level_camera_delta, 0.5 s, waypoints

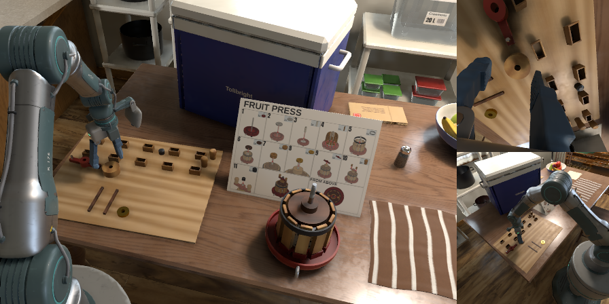R -342 869 939, 7 100 5, 79 -8 61, 70. Base. Camera 1706, 2 67 74, 100 -2 0

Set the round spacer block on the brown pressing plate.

R497549498500500500497 B500500500
